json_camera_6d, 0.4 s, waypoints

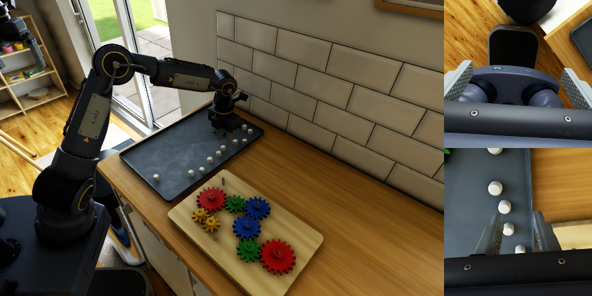R 9 -29 966, 2 75 67, 70 46 -54, 37. L -593 -248 795, 2 74 67, 100 -2 -1, 110. Base. Camera 1627, -2 -74 -67
{"right": {"position": [0.009, -0.029, 0.966], "rotation": [0.710, -0.480, 0.515, 0.704, 0.462, -0.540], "gripper": 0.037}, "left": {"position": [-0.593, -0.248, 0.795], "rotation": [-0.006, -0.672, 0.740, 1.000, -0.016, -0.007], "gripper": 0.110}, "base": [0.000, 0.000, 0.000]}

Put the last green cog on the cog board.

{"right": {"position": [-0.003, -0.109, 1.077], "rotation": [0.704, -0.487, 0.517, 0.710, 0.463, -0.532], "gripper": 0.037}, "left": {"position": [-0.593, -0.248, 0.795], "rotation": [-0.006, -0.673, 0.740, 1.000, -0.017, -0.008], "gripper": 0.110}, "base": [0.000, 0.000, 0.001]}
